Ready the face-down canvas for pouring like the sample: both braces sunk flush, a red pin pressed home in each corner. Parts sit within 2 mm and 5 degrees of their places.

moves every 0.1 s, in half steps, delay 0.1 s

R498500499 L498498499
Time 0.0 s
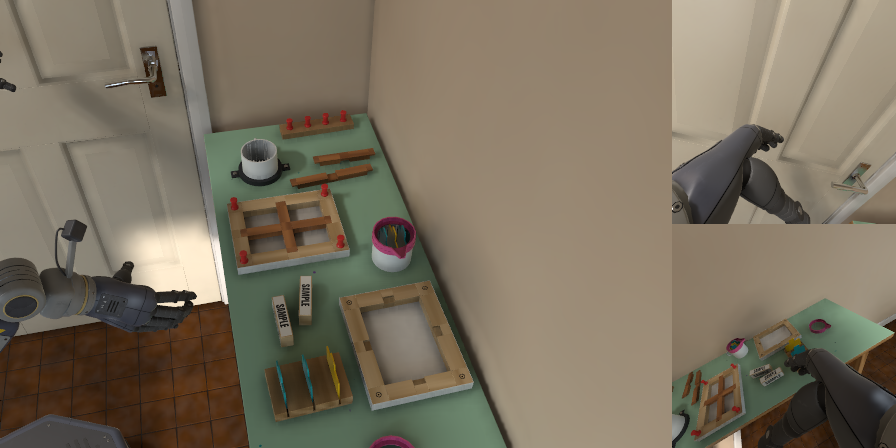C547 R431718419520561577588522459096t515488623i521606624m504606625r487607622l472604602e350738363 L324711558570553548551509415096t515512623i521394624m504394625r487393622l472396602e309740453

B502501497
B507503489
B514506477
L503502502 B520509466
B527511456
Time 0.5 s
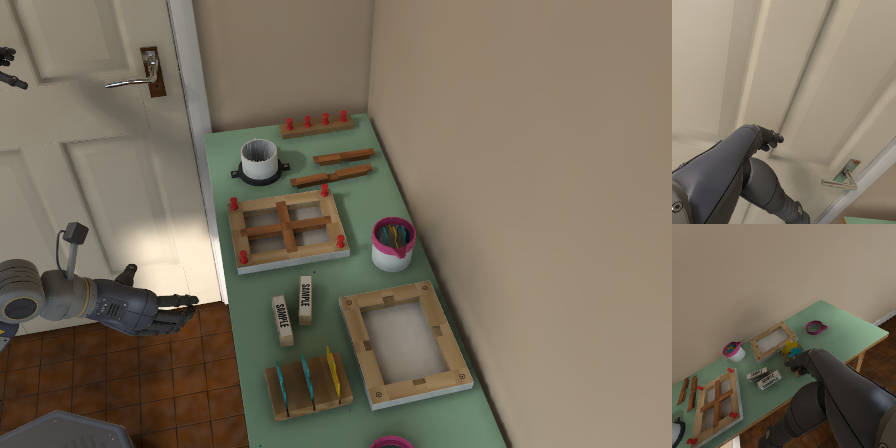C547 R434718416524561576586522455096t515488623i521606624m504606625r487607622l472604602e350738365 L333711561572553544547510412096t515512623i521394624m504394625r487393622l472396602e312740457

B533513448
B537515440
R503500499 B541516433
B544517428
B546517425
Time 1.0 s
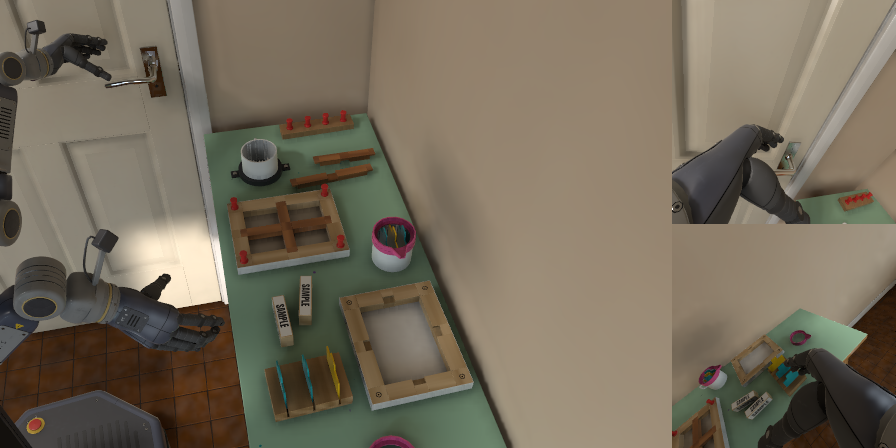C547 R447718408541561568574522436096t515488623i521606624m504606625r487607622l472604602e353738375 L381711571580553527526509404096t515512623i521394624m504394625r487393622l472396602e336740473

B547518423
B547518423
B546517425
B544516428
B541516433
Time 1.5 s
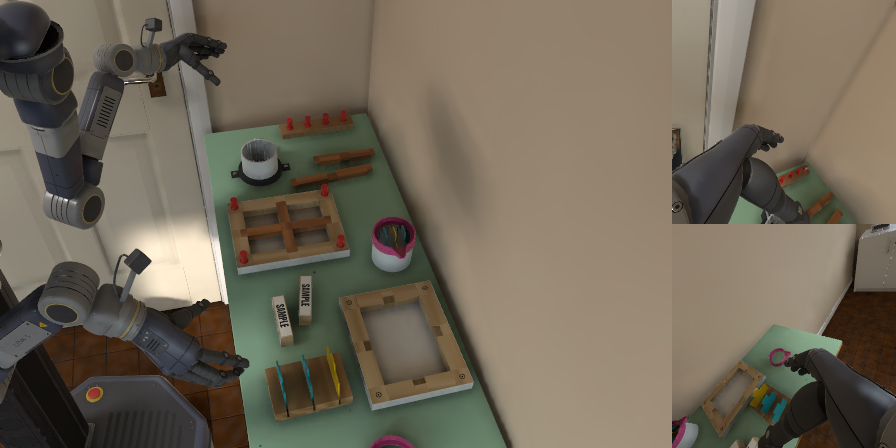C547 R461718392559561554552522418096t515488623i521606624m504606625r487607622l472604602e361738388 L446712567585553502497509400096t515512623i521394624m504394625r487393622l472396602e373740486

B536515440
B532513448
B526511457
B520508467
B513506478
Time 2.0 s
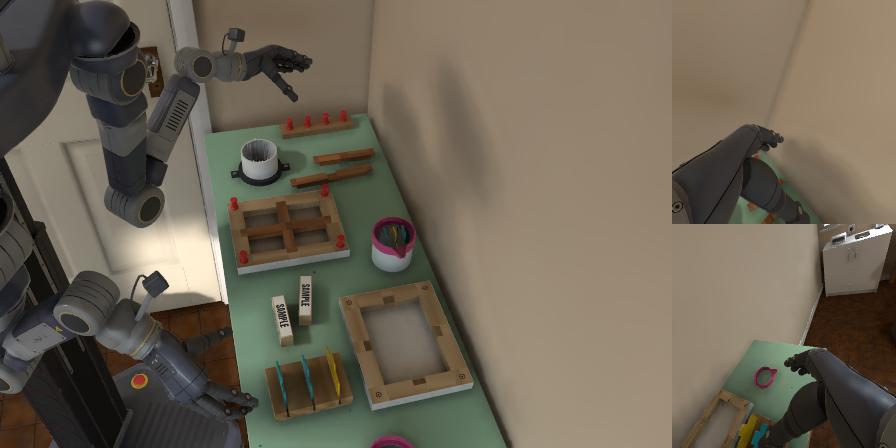C547 R468718378568561541534522409096t515488623i521606624m504606625r487607622l472604602e369738395 L488712553583553485477509403096t515512623i521394624m504394625r487393622l472396602e402740489

B507503489
hold
hold
hold
hold
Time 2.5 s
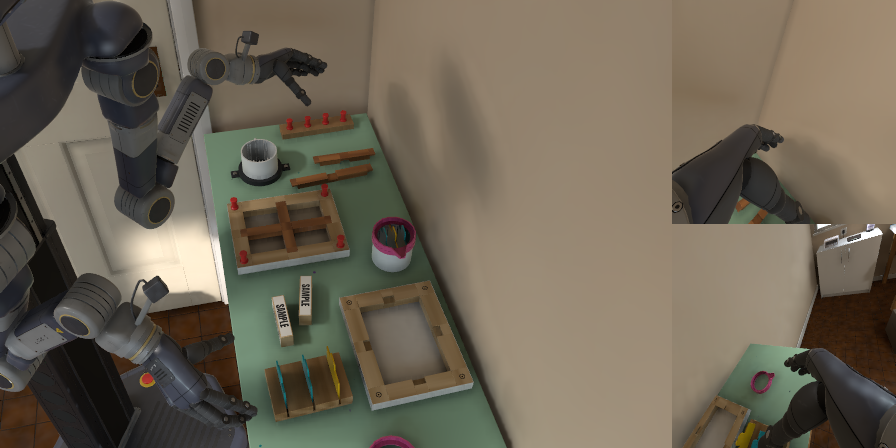C547 R468718376569561539532522408096t515488623i521606624m504606625r487607622l472604602e371738396 L493711551583553483474509404096t515512623i521394624m504394625r487393622l472396602e408740488

hold
L500502500
R498508500e500508500 L498508500e500508500
R496522501e500522500 L496520501e500524500
R496536499e498536500 L496534499e500536500
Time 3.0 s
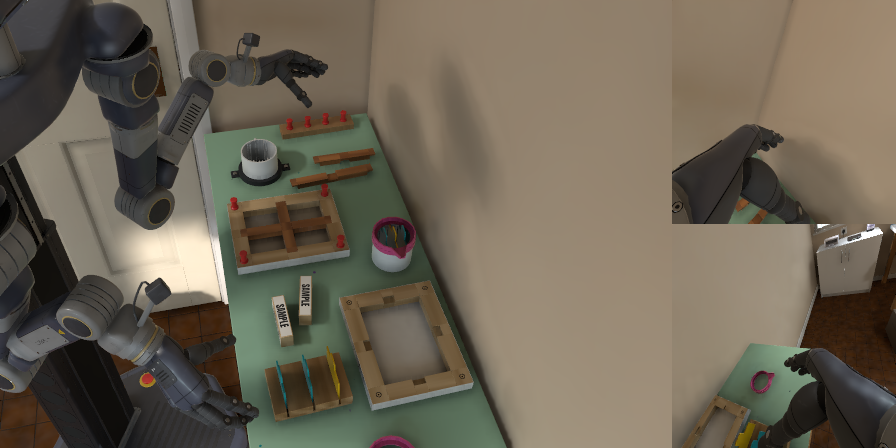C547 R468720376569561539532522408096t515488623i521606624m504606625r487607622l472604602e371739396 L494713551583553483474510404096t515512623i521394624m504394625r487393622l472396602e408741488

R498546498e492540503 L496546499e497540494
R498552500e485538506 L498552500e494540491
R498546500e492538503 L498546500e497540494
R498538500e500540500 L498538500e500540500
R498536500e504540497 L498534500e500540502
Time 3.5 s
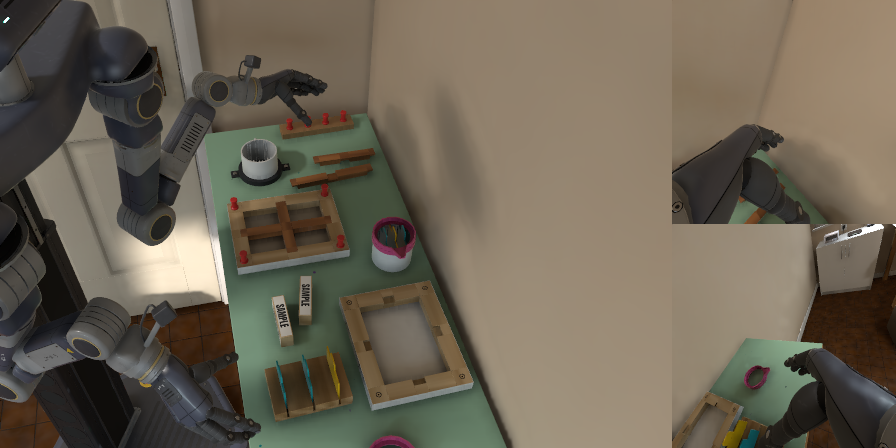C547 R468734376569561539532522408096t515488623i521606624m504606625r487607622l472604602e369751397 L493727551583553483474509404096t515512623i521394624m504394625r487393622l472396602e407754487

R498538498e500540500 L498538498e500540500
R498538498e500540500 L498538500e500540500
R496536501e502540500 L498536500e502540502
R496538501e502540500 L498536500e500540502
R498534500e508542497 L496532501e503542506
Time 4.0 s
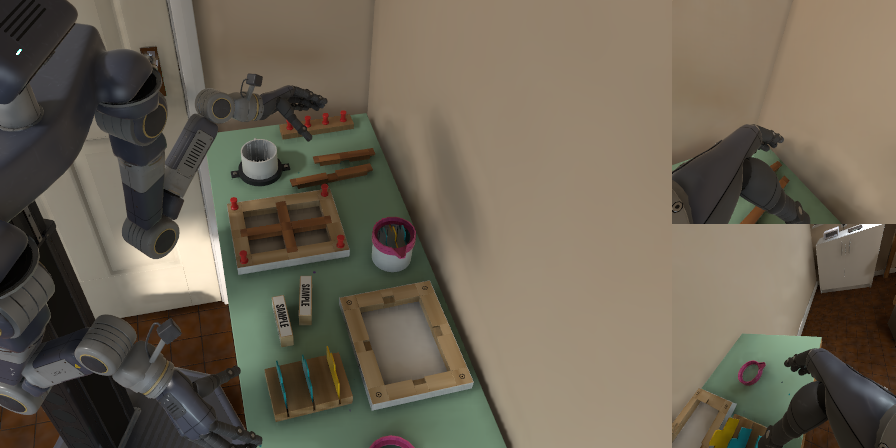C547 R468743376569561539532522408096t515488623i521606624m504606625r487607622l472604602e369760397 L494736551583553483474509404096t515512623i521394624m504394625r487393622l472396602e407762487

R498522500e519540493 L498520498e506536511
hold
hold
hold
hold
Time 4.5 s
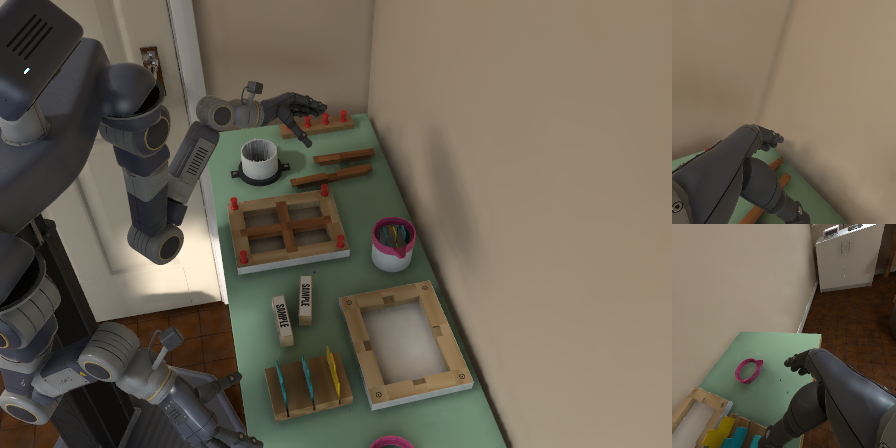C547 R468747376569561539532522408096t515488623i521606624m504606625r487607622l472604602e372768396 L493740550583553483474509404096t515512623i521394624m504394625r487393622l472396602e408769489

R498500498
hold
Li499500500m500510500r500504501
Li497500500m500534493r500524499l501512505
L498500500i495500500m501555471r501558481l505543504
Li495500500m502549457r502559455l507563480
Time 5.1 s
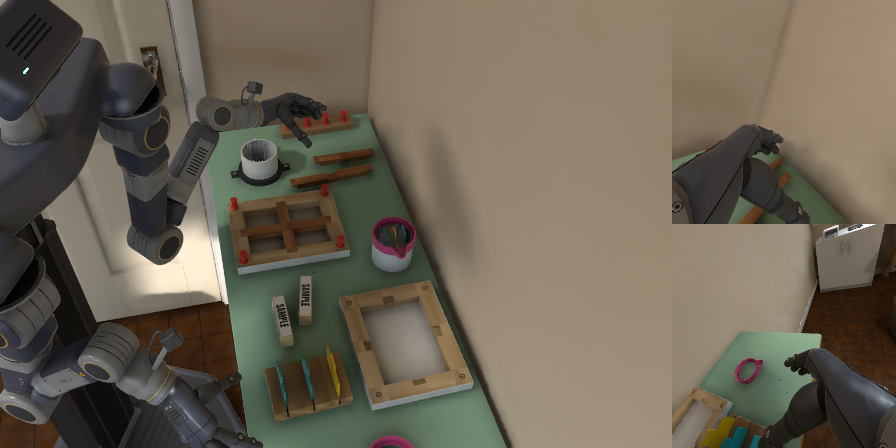C547 R468747376569561539532522408096t515488623i521606624m504606625r487607622l472604602e372768396 L493740551583553483474509404085t515512623i518395624m504430616r487423619l474413608e408769488

Lm502526462r503537450l505550456
Ll503522458
Lm500502493r501501489l501502478
Lm500500495l500498493
Lm500500496r500500498l500499496
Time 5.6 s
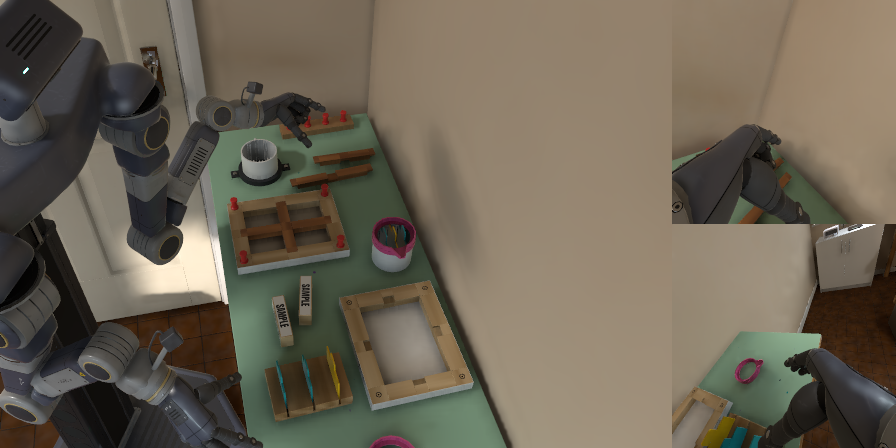C547 R468747376569561539532522408096t515488623i521606624m504606625r487607622l472604602e372768396 L493740551583553483474509404072t515512623i515395624m506457578r490460570l479462563e408769488

Lr500500496l500499497
hold
hold
hold
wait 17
R499494494499494504500 L502500502501506504500t500496501i500509502
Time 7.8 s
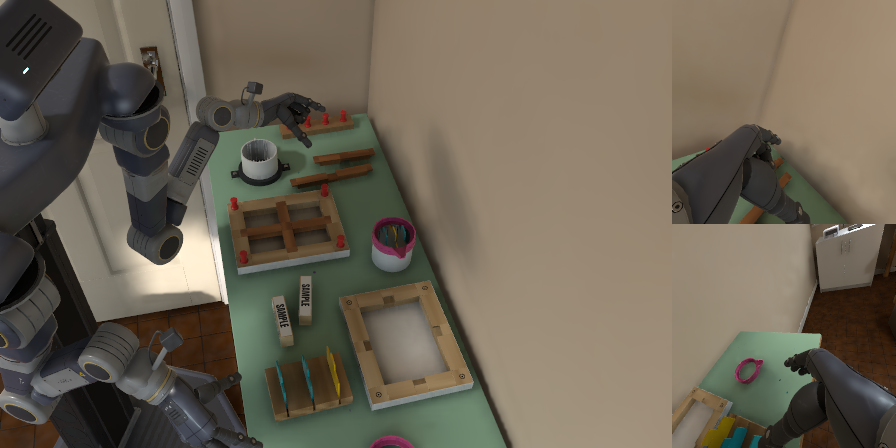C547 R468747376569561539532522408096t515488623i521606624m504606625r487607622l472604602e371768396 L493740551583553483474509404072t515512623i515395624m506456575r490460566l479461560e408769488

R498488488495488509500 L505502503501514508500t500488502i500517502
R497484478492482511500 L509506505504522512500i500516501
R495482470490476516500 L511510506506528515500t500487500i500511500
R495482466489472518500 L509510507507530517500t500491500i500511500
R494486464487470518500 L509510505507532517500t500491499i500512500
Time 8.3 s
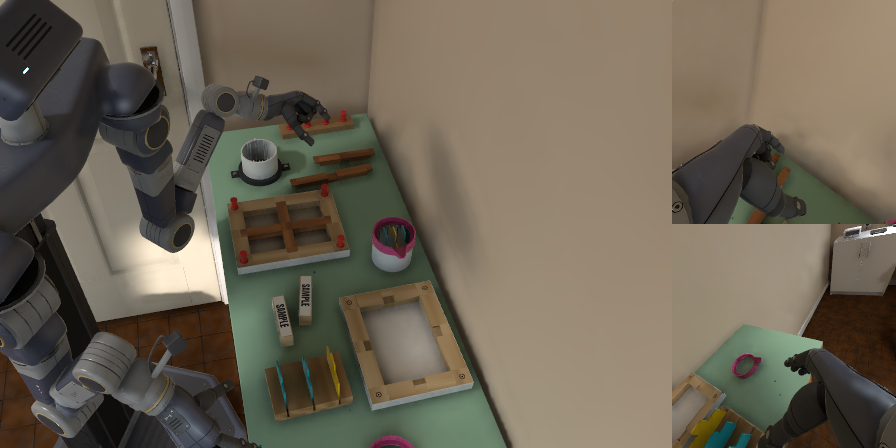C547 R467744371556570544544521413096t515488623i521606624m504606625r487607622l472604602e387770391 L496743551573562470456509411047t515497625i515414626m506456575r490460566l479461560e413769497

R492488465484472517500 L509510505508532515500t500489500i500511500
R494488464484474515500e554484443 L509510505510530515500t500490500i500505500
R498488472487478510500e519484426 L507508503508524511500t500489500i500504500
R494494477491482507500e485486419 L504506501505518507500t500500499i500504500
R493498481491486509500e479486428 L504504501505516507500t500497499i500509498m500500498r500499498l500500498
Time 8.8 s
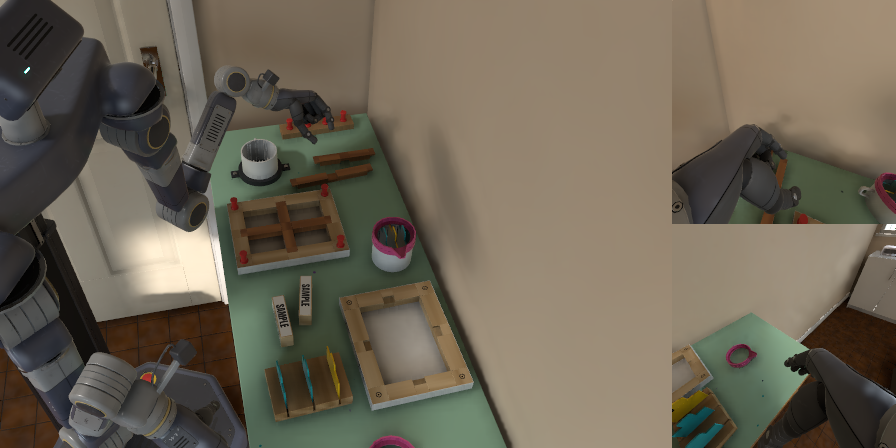C547 R466741362534582546562517423096t515488623i521606624m504606625r487607622l472604602e404766376 L498746552554573458433508427026t515482625i515426626m506456575r490460566l479461560e420767510

R493498479491488509500e480482438 L504504501507516507500t500497500i500501500m500500499r500499500l501500500
R494498475489482510500e482478436 L507508503509522509500i500503499e505490532
R493496469485476510500e485474433 L509512503512528510500t500499501i500496501m500500501r500500501l500500501
R492496465481472511500e486470437 L511512502514530512500t500498500
R492498463480472511500e485468444 L511510502516532512500
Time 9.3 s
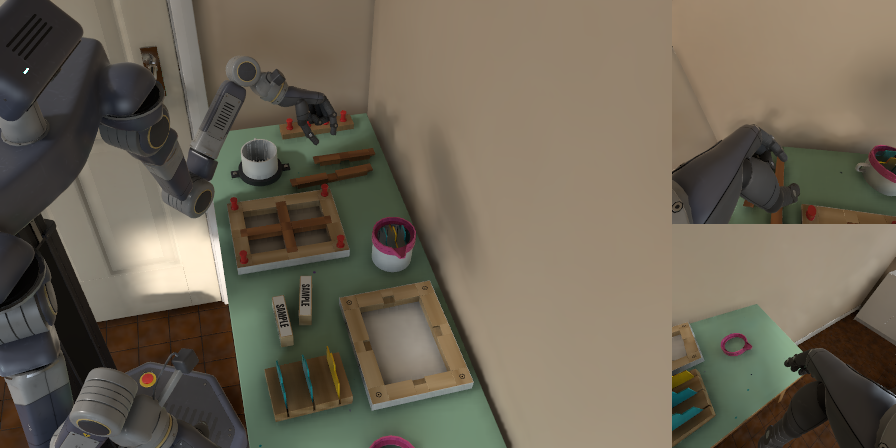C547 R463741355518590540573515434096t515488623i521606624m504606625r487607622l472604602e399760357 L500749552538581455418507443022t515480625i515429625m506457574r490459566l479461560e422764519

R492500463480474511500e482470450 L511510502516532510500
R492502465479474509500e477472455 L511512502515532508500
R493506467481474507500e472474462 L508512501517532507500
R493510471481476507500e471476468 L508512501517532505500
R495510479485480504500e476482477 L508512501517532503500
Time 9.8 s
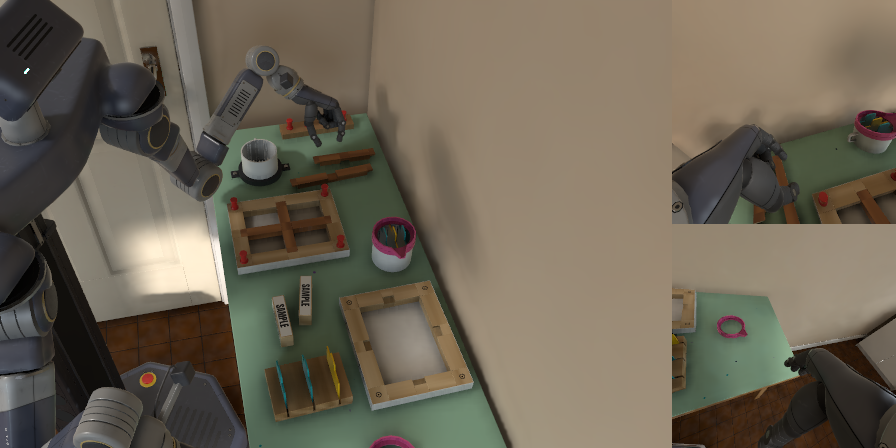C547 R461743345500597525587512452096t515488623i521606624m504606625r487607622l472604602e393752343 L502753553517590460404506473022t515479624i515427626m506456574r490459566l479461560e426760528

R496508488490486504500e482490489 L508512501517530503500
R497504494494494501500e489494496 L508512501517530503500
L508512501519532503500
R498500500 L508514499518532501500
L508512499518532499500
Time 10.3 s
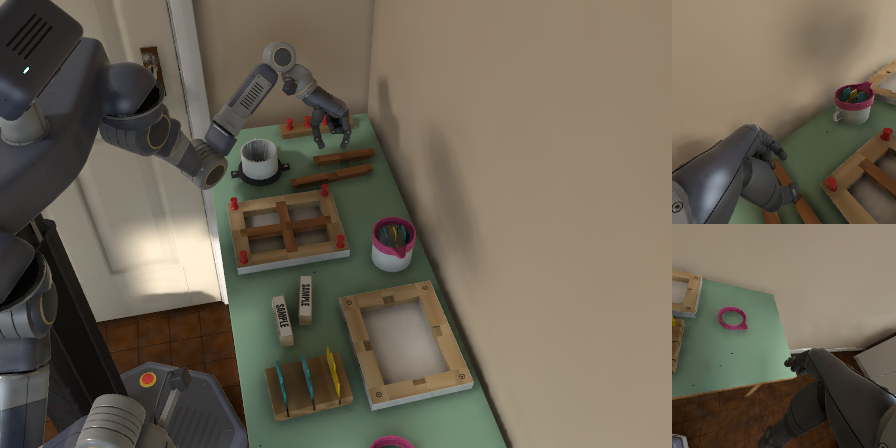C547 R461744342496598517590511459096t515488623i521606624m504606625r487607622l472604602e388750340 L504757554503596473400504504022t515479624i515427626m506456574r490459566l479461560e429755533

L508512499518532497500
L506512501518532497500
L506514499518532497500
L506514499517532495500
L506512499517532493500
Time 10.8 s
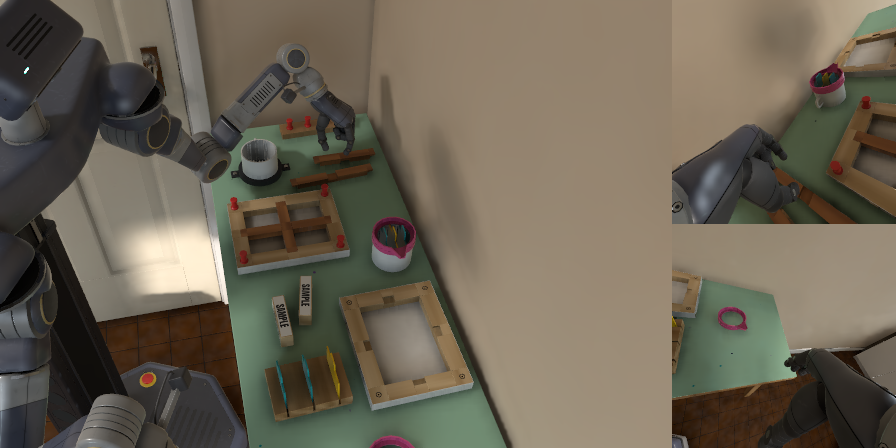C547 R461744342496598517590511459096t515488623i521606624m504606625r487607622l472604602e388750340 L507761554499600491408503538022t515479624i515427626m506456574r490459566l479461560e431752536

L504512499517530491500
L504514499515530492500
L504514499515532492500
L504514501515532490500
L504514501515532490500
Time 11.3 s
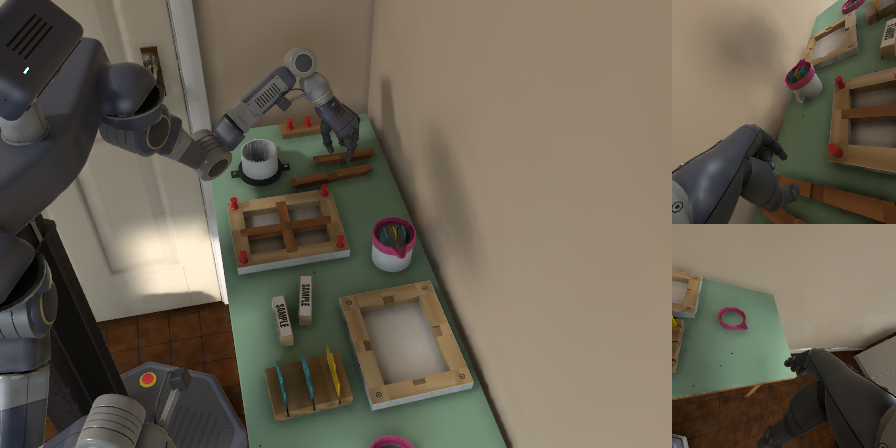C547 R461744342496598517590511459096t515488623i521606624m504606625r487607622l472604602e388750340 L509765555508600505424502564022t515479624i515427626m506456574r490459566l479461560e431752537

L502514500514532488500
L502514500512532488500
L502514502512532488500
L502514502512532486500
L502514502510532484500
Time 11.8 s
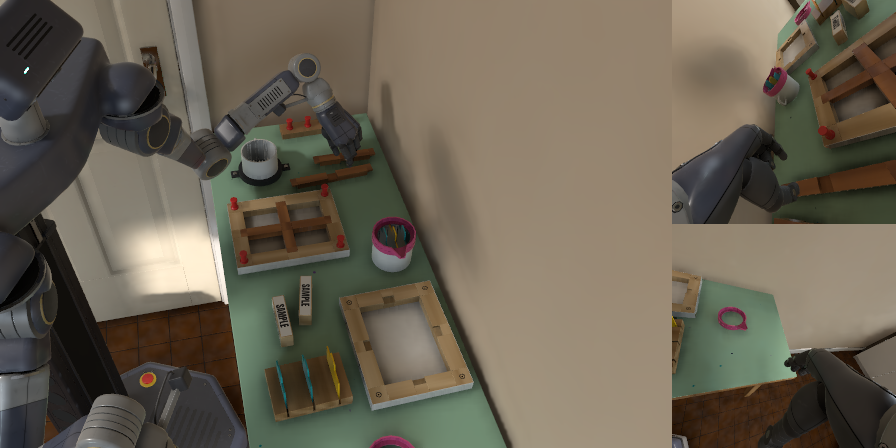C547 R461744342496598517590511459096t515488623i521606624m504606625r487607622l472604602e388750340 L511770556522597513447501585022t515479624i515427626m506456574r490459566l479461560e431752537

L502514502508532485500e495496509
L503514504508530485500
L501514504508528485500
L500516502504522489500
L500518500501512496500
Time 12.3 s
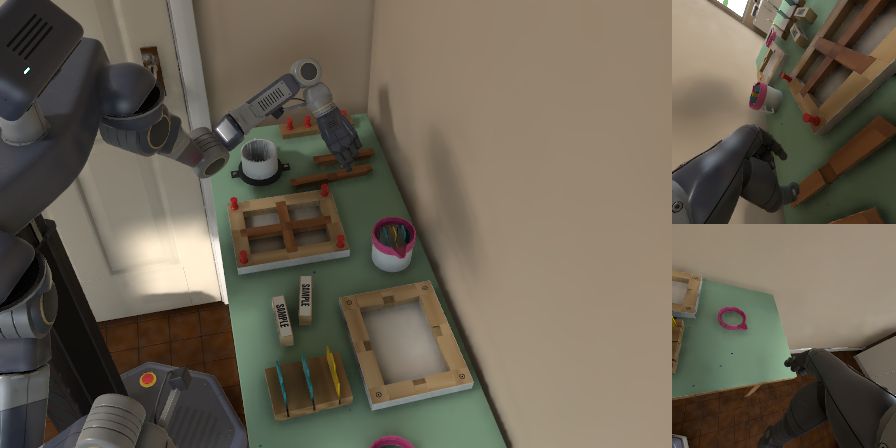C547 R461744342496598517590511459096t515488623i521606624m504606625r487607622l472604602e388750340 L512773556538592512470500596022t515479624i515427626m506456574r490459566l479461560e430751539

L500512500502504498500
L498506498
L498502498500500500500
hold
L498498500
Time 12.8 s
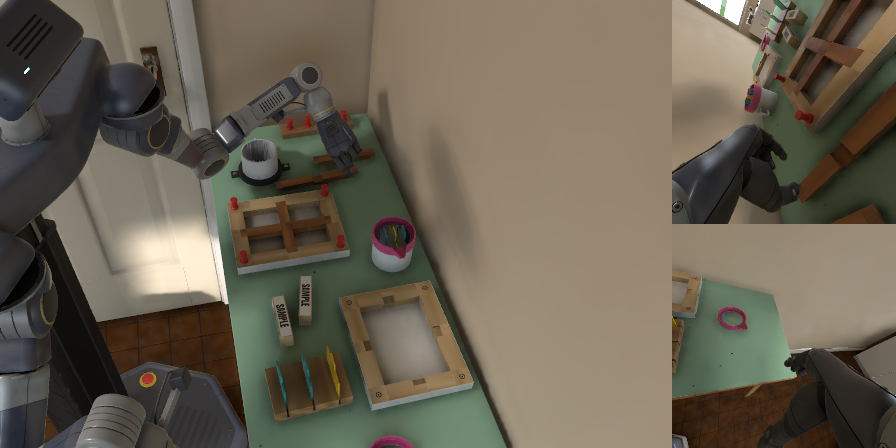C547 R461744342496598517590511459096t515488623i521606624m504606625r487607622l472604602e388750340 L513776556539591511474500596022t515479624i515427626m506456574r490459566l479461560e430752538

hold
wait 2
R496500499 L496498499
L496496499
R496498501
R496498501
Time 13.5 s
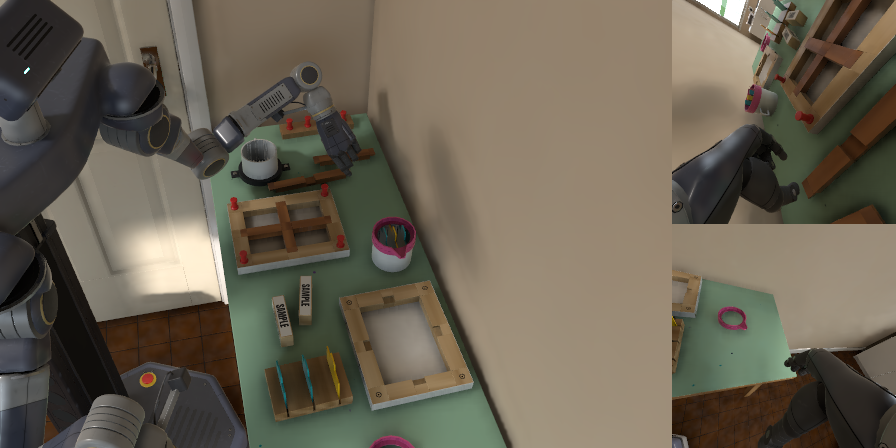C547 R460744342496598517590511459096t515488623i521606624m504606625r487607622l472604602e388750340 L512776556539591511474500596022t515479624i515427626m506456574r490459566l479461560e430752538

hold
hold
L480490501
L460480502500498500500
L434484504
L413496504500498500500
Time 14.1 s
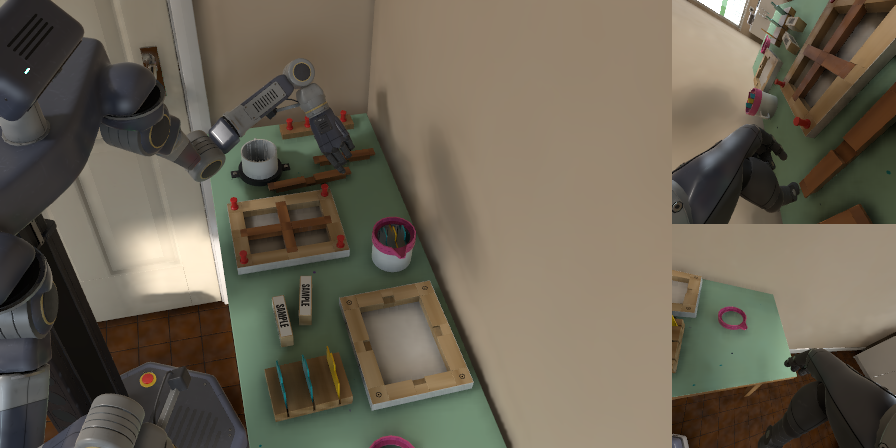C547 R460744342496598517590511459096t515488623i521606624m504606625r487607622l472604602e388750340 L507773556539591511473500596022t515479624i515427626m506456574r490459566l479461560e427753537

L410512504500496500500
L419526503
L450536502
L482542501
L496540501
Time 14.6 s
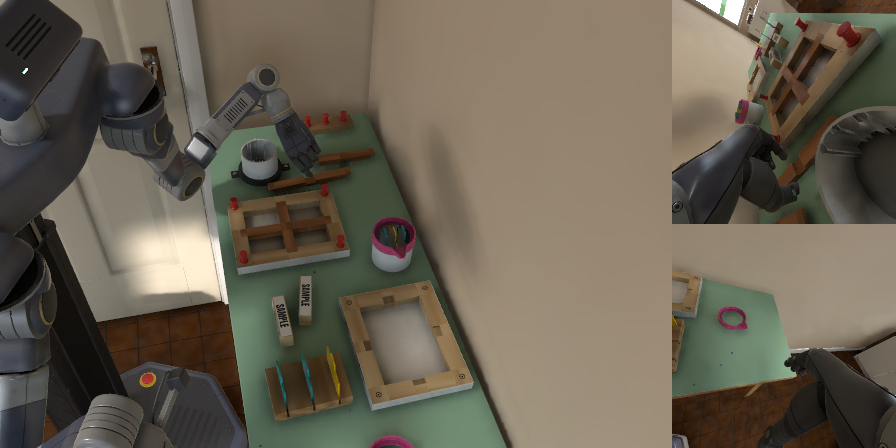C547 R460744342496598517590511459096t515488623i521606624m504606625r487607622l472604602e388750340 L488779557539591512471500596022t515479624i515427626m506456574r490459566l479461560e416760529

L500532500
L498518500
L498504500
hold
Lt500496500i500505500
Lt500495500i500506500
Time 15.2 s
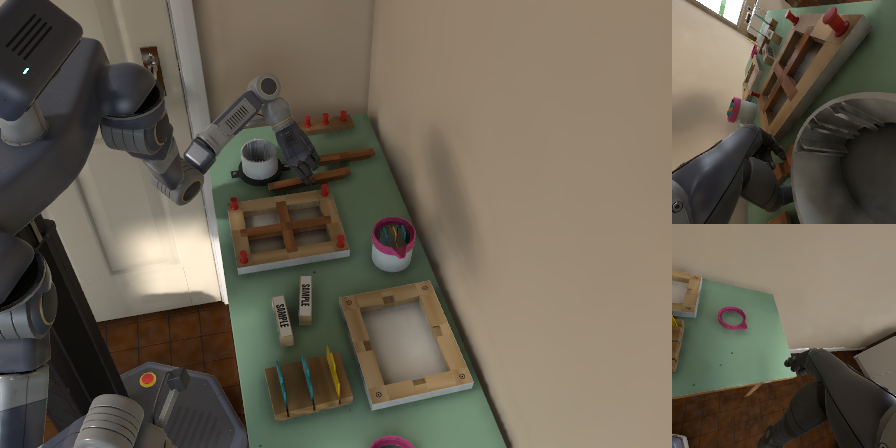C547 R460744342496598517590511459096t515488623i521606624m504606625r487607622l472604602e388750340 L488785557539591512471500596022t515479624i515427626m506456574r490459566l479461560e415762527

Li500506500
Lt500496500i500507499
Lt499497500i500507499
Lt499496500i500506500
Lt499496500i500504500
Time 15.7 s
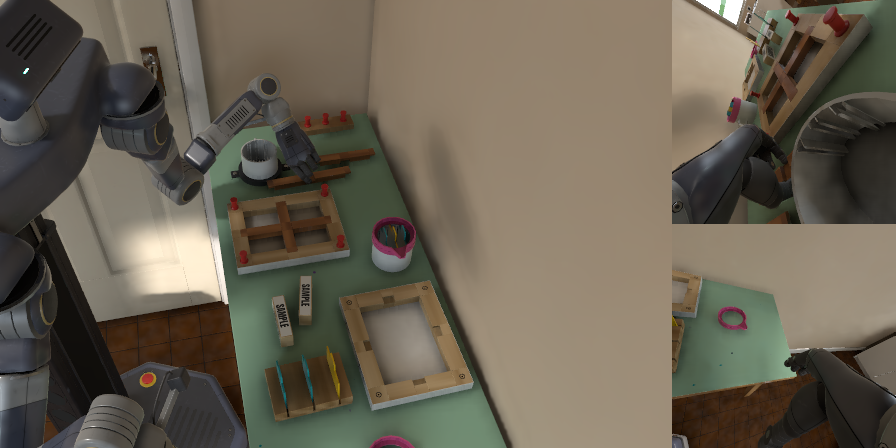C547 R460744342496598517590511459096t515488623i521606624m504606625r487607622l472604602e388750340 L488785557539591512471500596011t515472624i515435625m506456574r490459566l479461560e415762527

Lt500496500i500505500
Lt500496500i501506500
Lt500496500i500504500
Lt500496500i500500499
Lt500496500i500499499
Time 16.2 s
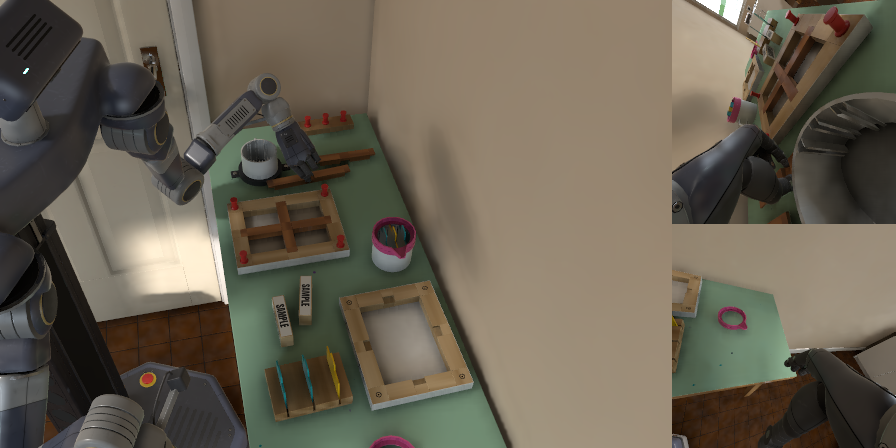C547 R460744342496598517590511459096t515488623i521606624m504606625r487607622l472604602e388750340 L488785557539591512471500596003t515467624i515441626m506456574r490459566l479461560e416762527

Lt500496500
Lt500496500
Lt500496500i500499500
Lt500496500
Lt500499500i500501500
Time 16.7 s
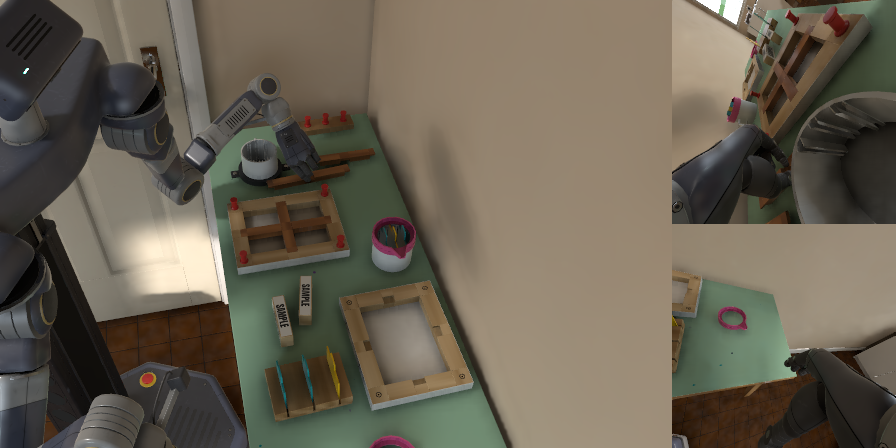C547 R460744342496598517590511459096t515488623i521606624m504606625r487607622l472604602e388750340 L488785558539591512471500596000t515461624i516439625m506456574r490459566l479461560e415762527

Lt501495498i501505499m500500499r500500499l500500499
L498498498t501494497i501507498m500500497r500500497l501500497
L498482498i501507498
L501464496500496498500t501495498i501505498m500500497r500500497l501500497e498494511
L507448483500488500500t500497499i500502499m500500497r499500497l500500498
L514440463502480500500t500497499i500503499m500500497l500500498
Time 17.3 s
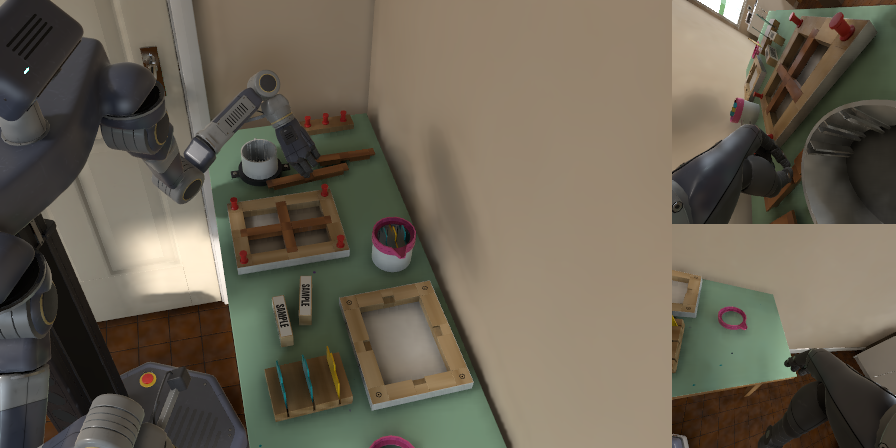C547 R460744342496598517590511459096t515488623i521606624m504606625r487607622l472604602e388750340 L488781557539591512470500595000t515456623i516444624m506456571r491460563l479461557e415761528

L523438444504476499500t500501502i500499502m500500504r500500504l500500504
L531438428504472501500
L534442420504470501500t500500501i500501501r500500504
L536448417504468499500i500505500
L536458417502470500500i500506500
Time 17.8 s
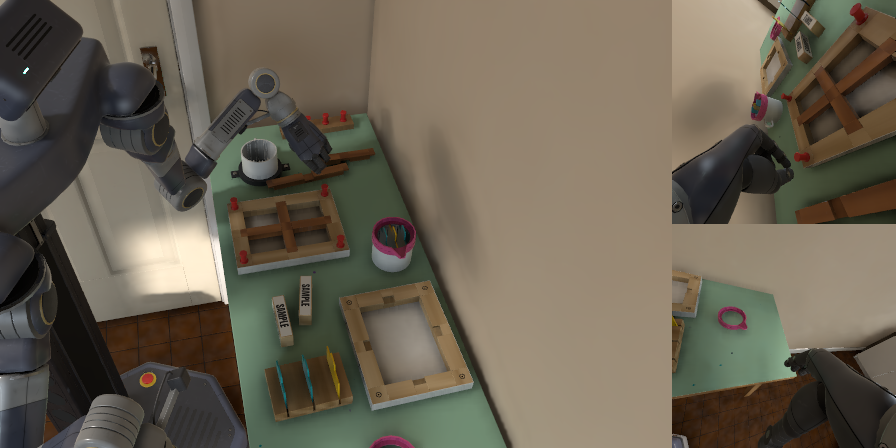C547 R460744342496598517590511459096t515488623i521606624m504606625r487607622l472604602e388750340 L495765541534591525448496586000t515457624i516443626m506456574r490460566l479461560e418763523

L522476448500482500500t500501500
L507492483t500494498i501507497m500500499r500500499l500500499
Li501505498m500500497r500500497l500500497
L496500503500500500500i501504498
Lm500500497r500500497l500500497
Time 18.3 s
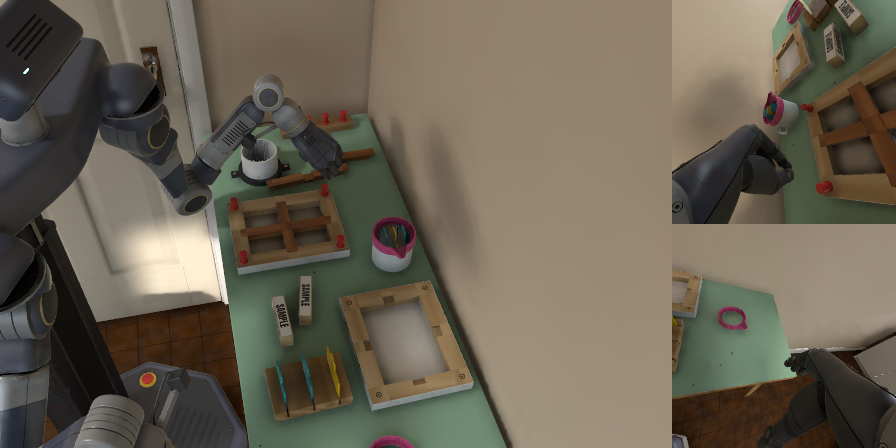C547 R460744342496598517590511459096t515488623i521606624m504606625r487607622l472604602e388750340 L500759530529591530437495577000t515458624i516447626m506456573r490460565l479461559e421764521

L498500500m500500497r500499498l500499498
hold
L496496511500504500500t500499499i500501499m500500499
L490492528500510498500t500510500i499492500m500500502r500500502l500500502
L486502551497516496500t500520500i499483500m500500505
